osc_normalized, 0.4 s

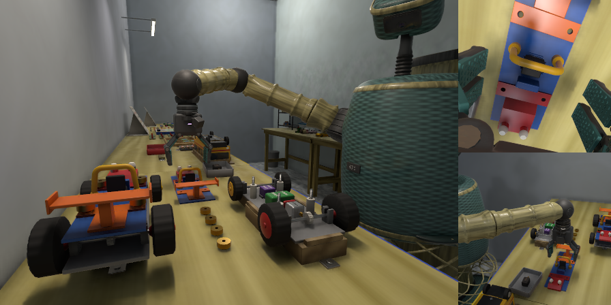R 725 -81 83, 1 0 -100, 100 10 1, 103. Camera 758 682 246, -20 -96 -18, -98 21 0

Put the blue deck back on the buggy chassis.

[-0.003, 0.006, -0.254, 0.000, 0.000, 0.001, -0.84]
